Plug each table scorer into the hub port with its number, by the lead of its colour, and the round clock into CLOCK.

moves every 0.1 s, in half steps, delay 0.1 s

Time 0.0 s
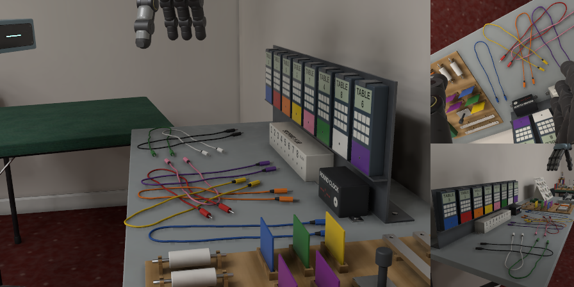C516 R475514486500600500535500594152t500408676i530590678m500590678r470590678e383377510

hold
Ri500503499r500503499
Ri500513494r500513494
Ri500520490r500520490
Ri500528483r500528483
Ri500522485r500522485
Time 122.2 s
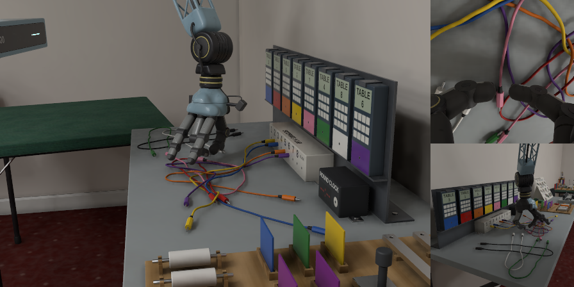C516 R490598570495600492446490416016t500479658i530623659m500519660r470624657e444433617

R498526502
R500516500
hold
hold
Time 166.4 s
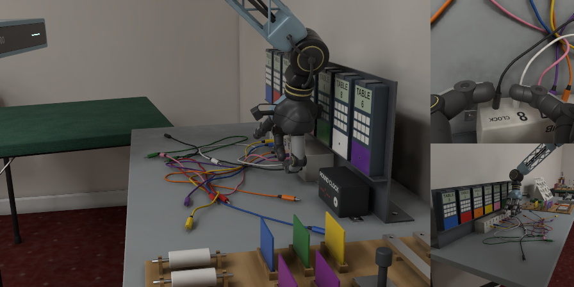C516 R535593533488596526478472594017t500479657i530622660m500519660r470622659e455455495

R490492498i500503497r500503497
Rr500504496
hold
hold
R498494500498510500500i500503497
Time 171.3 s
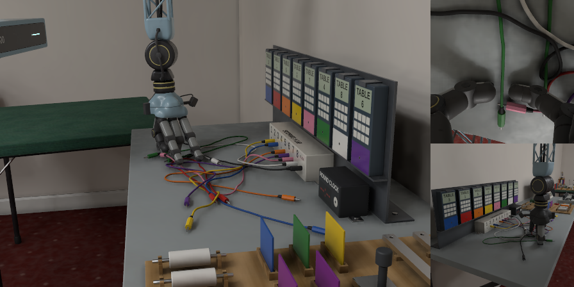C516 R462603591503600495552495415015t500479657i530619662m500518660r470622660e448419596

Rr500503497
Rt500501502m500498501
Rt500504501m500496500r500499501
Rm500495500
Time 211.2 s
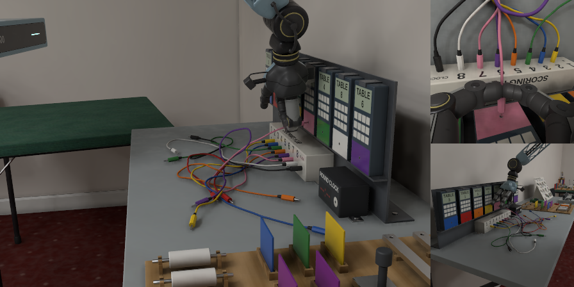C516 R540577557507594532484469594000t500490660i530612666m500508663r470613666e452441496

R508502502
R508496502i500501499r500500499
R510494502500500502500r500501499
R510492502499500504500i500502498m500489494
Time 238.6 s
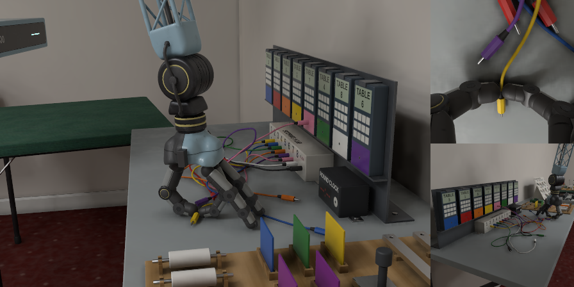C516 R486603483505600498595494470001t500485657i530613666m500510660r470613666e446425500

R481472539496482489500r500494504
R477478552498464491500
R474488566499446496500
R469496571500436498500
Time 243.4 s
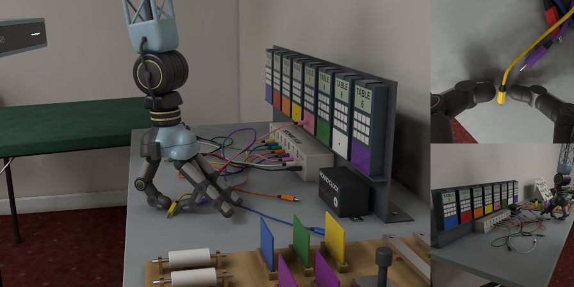C516 R474602489505600498593495465016t500479658i530623658m500519660r470625657e445420503

hold
R500498500t500504500m500497500
Rt500505500m500495500
R500498500m500495500
Rt500504500m500495500
Rt500501499i500501499m500495498r500499501
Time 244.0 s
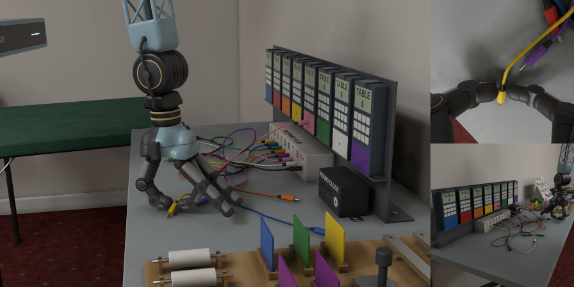C516 R474602489505600498593495465009t500483658i530623658m500515660r470625657e445420503

Rt500508494i500498502m500484490r500496504
R500496500t500515490i500494505m500475482r500493506
R500494500t500517488i500491507m500473480r500491507
R500488500498500498500t500518489i500491507m500473481r500490508
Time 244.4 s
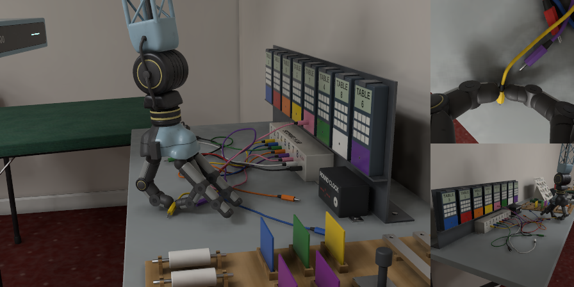C516 R474601489505600498593495465004t500485657i530620661m500512659r470621660e444420503

R500484502497500495500i500494504r500493505
R500472502497500493500i500497502r500497502
R500464502497500493500m500472481r500498501
R500464502498500491500r500497502
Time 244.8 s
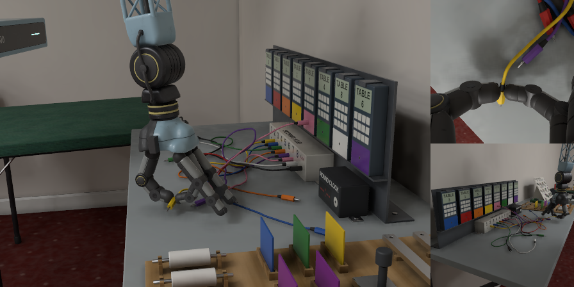C516 R474598490508600497593492465003t500485657i530607671m500512659r470609669e443416504

R499472506498500491500i500502498r500496503
R499484504
hold
Rr500501499
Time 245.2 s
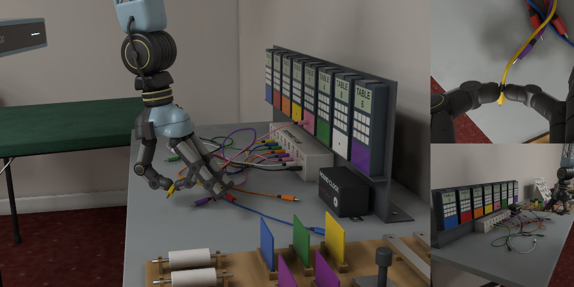C516 R474592490513599495593486465003t500485657i530603673m500512659r470606671e439411505

hold
R500498500498498500500
R502484502498488500500
R504468509496474499500
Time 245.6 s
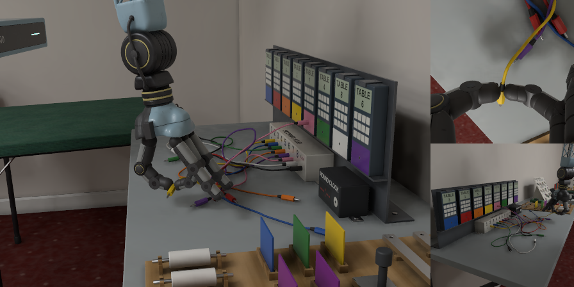C516 R474592490513599495593486466003t500485657i530602674m500512659r470603673e439411505

R517452534495454497500
R535450567493436494500
R553460595493430494500
R560474611493434494500
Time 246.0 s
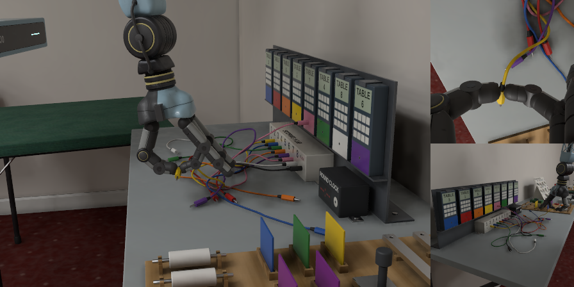C516 R478583497517598496598483496003t500485657i530602674m500512659r470603674e436404510

R565482618495436493500
R567484619496434491500
R563482616498434491500
R565482618498436491500
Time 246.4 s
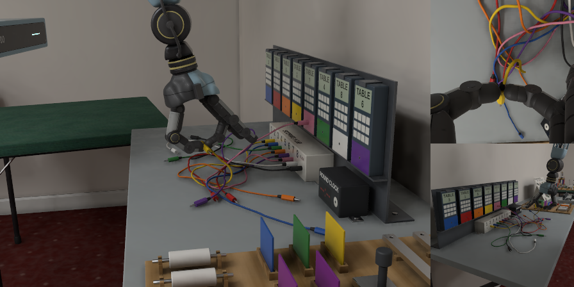C516 R491579521522597501588479543003t500485657i530602674m500512659r470603674e439401522

R565482616500436492500
R565484616502436492500
R566484612502436490500
R566484614504436491500
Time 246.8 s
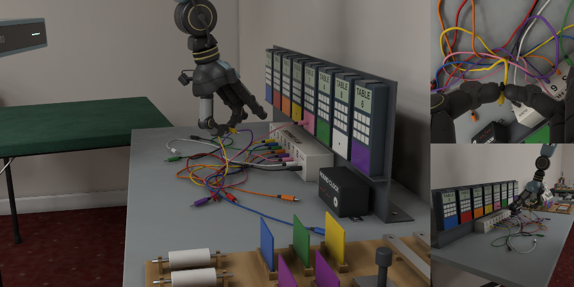C516 R505575546525596511557476578003t500485657i530602674m500512659r470603674e441403525

R567482617504436491500
R569484609506438491500
R576492594508442493500
R581502572507450495500
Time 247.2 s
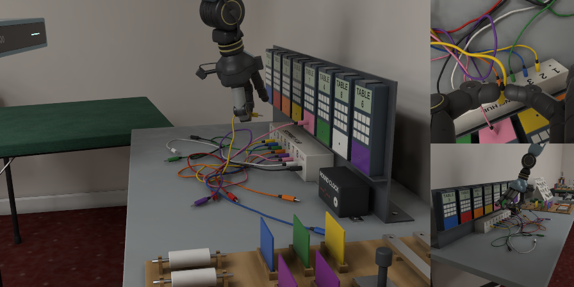C516 R519572570522595524515473595003t500485657i530602674m500512659r470603674e446413517

R573510542507464495500
R555512522505476497500
R529508506503488497500
hold
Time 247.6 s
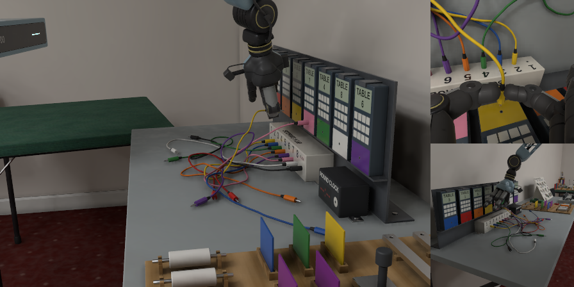C516 R533573581516593533486469594003t500485657i530602674m500512659r470603674e453432506

hold
hold
R500500500
R505502503
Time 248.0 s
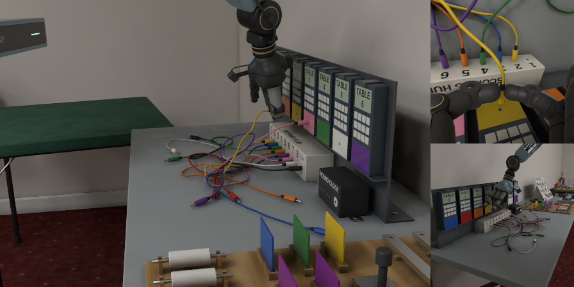C516 R534573581517593533484469594003t500485657i530602674m500512659r470603674e453433505

R515504505
R525510507
R529510508
R527510510
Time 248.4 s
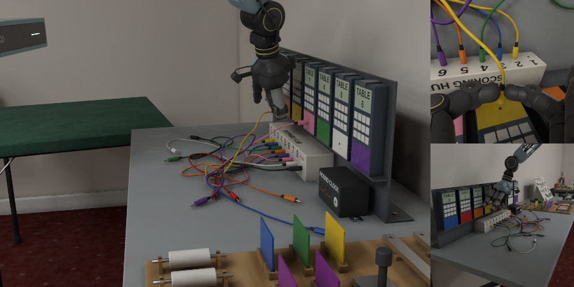C516 R537575582517593533485469594003t500485657i530602674m500512659r470603674e454436506

R519506508
R511508504
R512506502
R514506503
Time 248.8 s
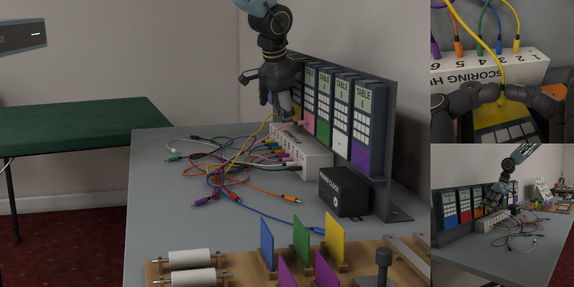C516 R541576583516593534484469594003t500485657i530602674m500512659r470603673e456439507

R514504503
R513504505500502500500
R515504507498496500500
R514504509498490498500
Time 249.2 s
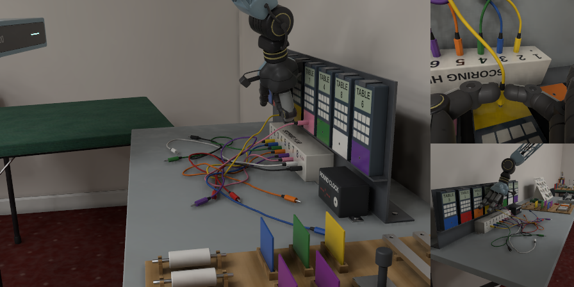C516 R542577583517592535481468593003t500485657i530602674m500512659r470604673e457441506

R514504513498486498500
R512502513499488496500
hold
R510500510500498500500
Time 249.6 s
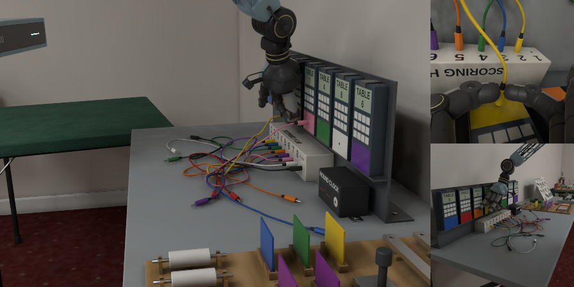C516 R543577584516592536472469591003t500485656i530602674m500512659r470603673e457444505

hold
hold
hold
R508498510
R508494510
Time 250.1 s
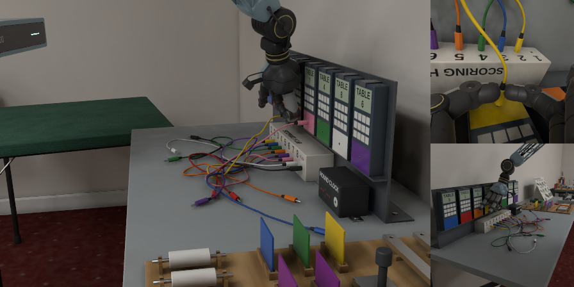C516 R543577584516592536472469591003t500485656i530602674m500512659r470603674e457444505

R508492510
R508490510
R510490510
R510490510
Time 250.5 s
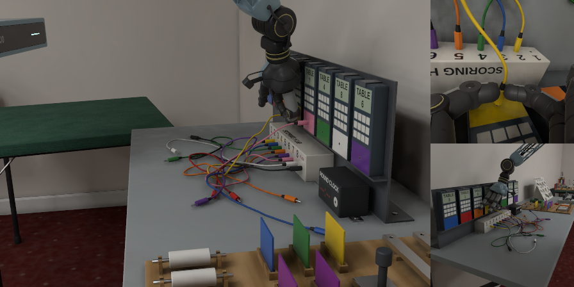C516 R543577584516592536473469591003t500485657i530602674m500511659r470603674e457444505

hold
R512492511
hold
hold
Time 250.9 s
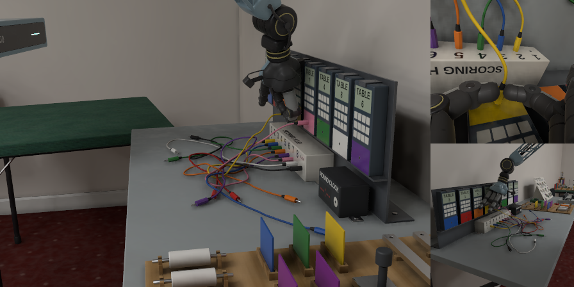C516 R543576584515592536473469591003t500484657i530602674m500511659r470603674e457444505

hold
R496492507
R483490504
R467490503
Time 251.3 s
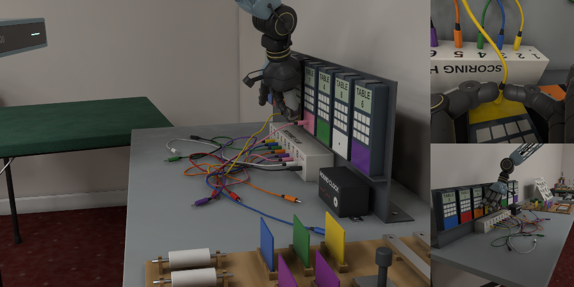C516 R543576584516592536472469591003t500484658i530602674m500510659r470603674e457443505

R457492499
R469494491500502500500
R488502481500506502500
R499504485
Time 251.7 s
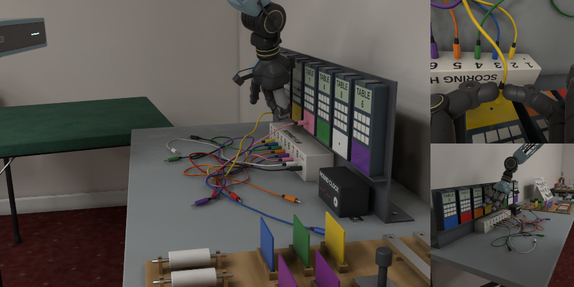C516 R537575583516592536473469591003t500484658i530602674m500510659r470603674e454438504

hold
hold
hold
hold
R511500504
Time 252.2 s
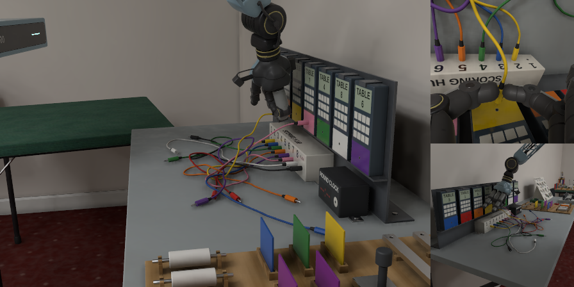C516 R537575582516592536474469592003t500484658i530602674m500510659r470603674e454438503

R523500507
R523504509
R515504505
R509506504
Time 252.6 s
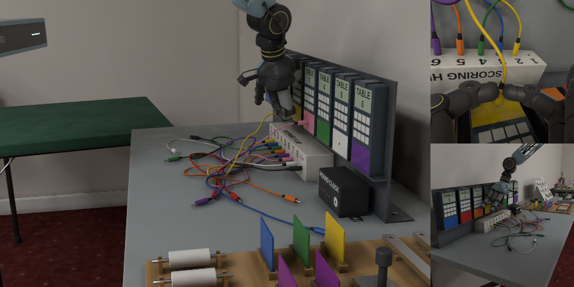C516 R540575583516592536474469592003t500484658i530602674m500510659r470603674e455440504

R510506502
R508504502
R508500502
R508500502500498500500
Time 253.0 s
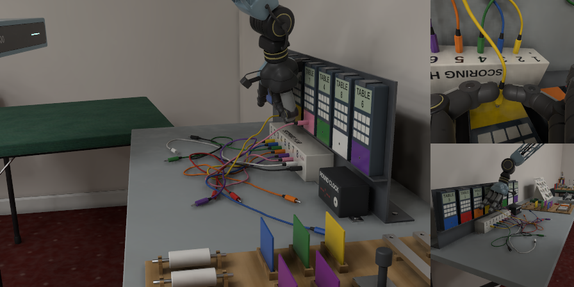C516 R541577584516592536474469592003t500484658i530602674m500510659r470603674e456442505

R509500504498496500500
R512498502498496500500
R511496504500496500500
R507498504
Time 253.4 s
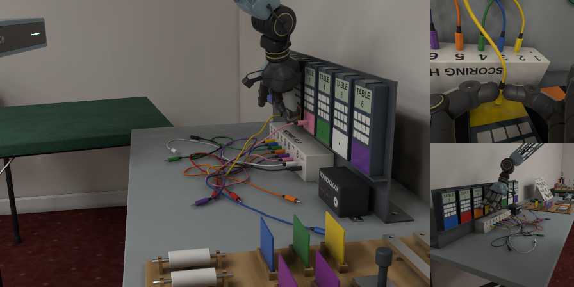C516 R542577584515592535473470591003t500484658i530602674m500510659r470603674e457443505

R507498504500498498500
hold
hold
Rt500515491i500505497m500479487r500504498
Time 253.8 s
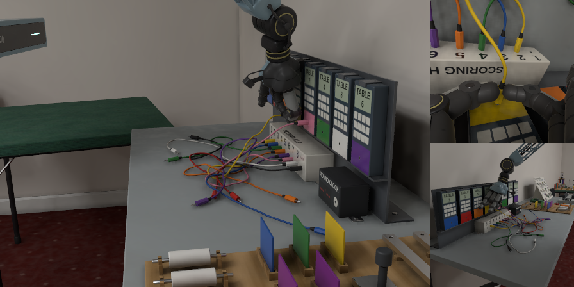C516 R543576584515592536472470591003t500484658i530602674m500510659r470603674e457443505

Rt500505497i500502499m500492496r500502499
Rt500499500i500501500m500499500r500500499
Rm500501500r500498501
R505500503t500499500
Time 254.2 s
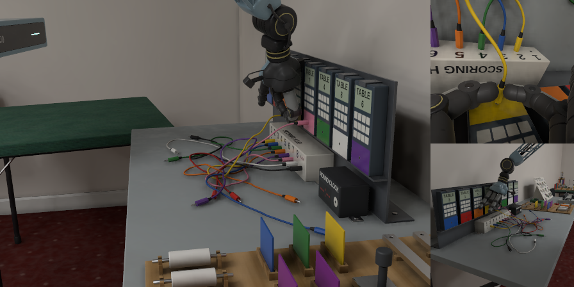C516 R543576584516592536471470591005t500483658i530603674m500511660r470603673e457443505

Rt500499500i500498501
Rt500497500i500503499m500504500r500504498
Rt500496500m500506500
Rt500496500i500503498r500502499
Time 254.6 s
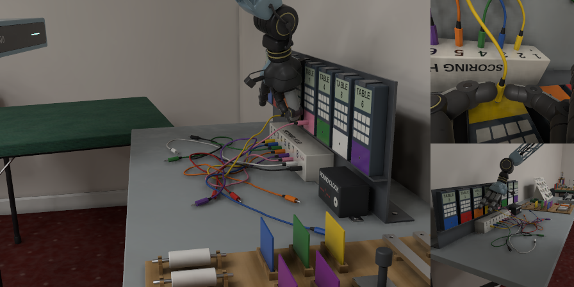C516 R544576584515592536471470591009t500481658i530604673m500514659r470605672e457444505

Rt500497500i500502499m500502500r500501500
R498500500500500502500t500499500
R490502498499502506500t500501500i500506496r500503498
R484502497496502511500t500502500i500508495r500508494
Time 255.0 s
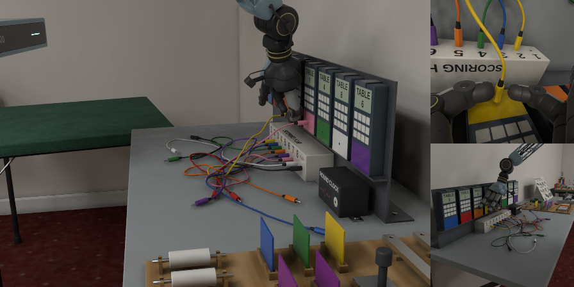C516 R543576584515592536472469591016t500478658i530604673m500517659r470606672e457444505

R480502496495502513500i500513490m500500501r500514489
R482504496497502514500t500502500i500518485m500499501r500516487
Rt500501500m500496501
R498502498499500504500m500495500
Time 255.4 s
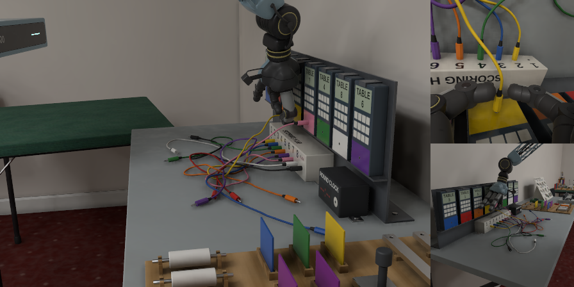C516 R539577584507594533476469592013t500480658i530618662m500517660r470616664e458444507

R502500500i500504497m500495500
Rm500495500
R502500500m500495500
R502500500t500501500m500499500
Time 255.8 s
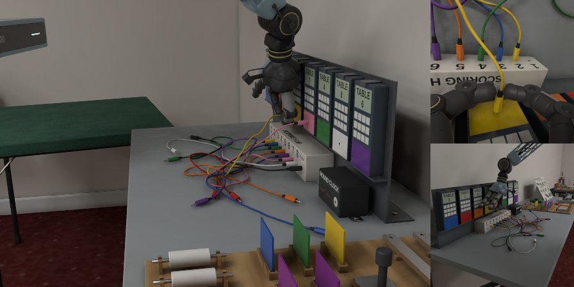C516 R540577584506594533476469592007t500480658i530625656m500511660r470621661e458444507

R502500500t500504499i500497502m500496498r500503498
Rt500507497i500493506m500492495r500499501
Rt500510495i500493506m500487492r500495504
Rt500508497i500492506m500489494r500492506
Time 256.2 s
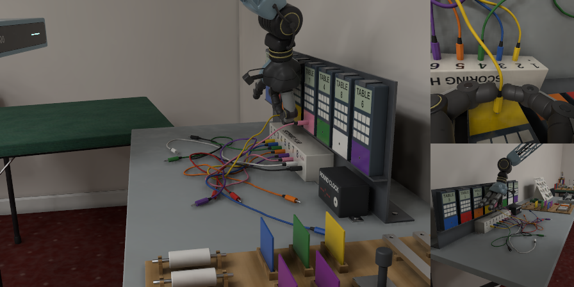C516 R540577584506594533476469592002t500483657i530621660m500508659r470621660e458445507

R502498500t500507497i500492506r500492506
R508498500t500508496i500492506m500488493r500492506
R516498501i500492505m500487493r500492505
R522496503t500508496i500492505r500492505
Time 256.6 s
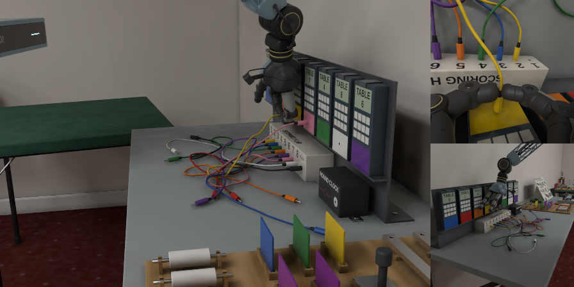C516 R540577583506594533476469592001t500484657i530612667m500508659r470612668e458445507

R525494505i500492505r500494504
R527492506i500492505r500493504
R525492505i500492504r500495503
hold
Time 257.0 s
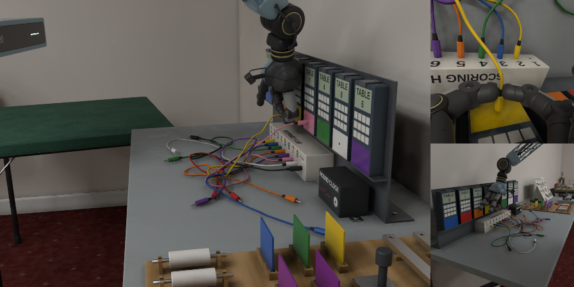C516 R541577584506594533476469592001t500484657i530602673m500509660r470603673e459446508

Rt500508496i500496502r500498501
Ri500496502
hold
hold
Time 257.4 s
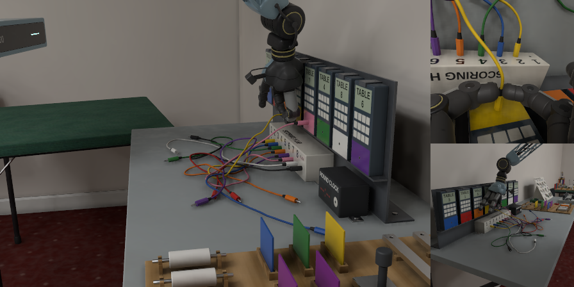C516 R542577584507594533476469592001t500484657i530595676m500509660r470600675e459446508

R510496502
R502498500
R500498500
R498498500i500500499r500499500
Rt500505497i500508496m500491494r500506497
